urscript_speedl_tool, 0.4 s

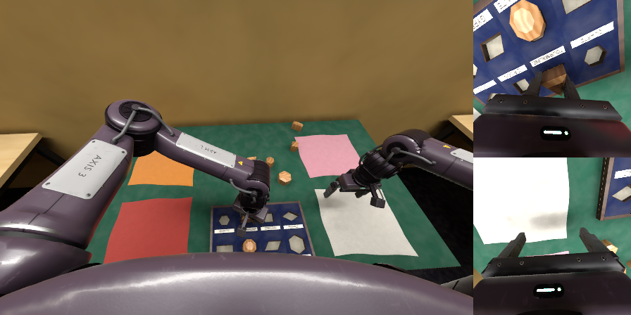R 398 595 250, 0 100 0, -100 0 0, 110. L 44 648 181, 0 100 0, -89 0 45, 40. Base. Head 0 54. Camera 1504, 0 82 58, 100 0 0

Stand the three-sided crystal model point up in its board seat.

speedl(in_tool([0.000, 0.000, 0.000, 0.00, 0.00, 0.00]), a=5) # right
rq_move(0) # right
speedl(in_tool([0.000, 0.000, 0.021, 0.00, 0.00, 0.00]), a=5) # left
rq_move(177) # left
set_base([0.000, 0.000, 0.000])
set_head([0.00, 0.00])
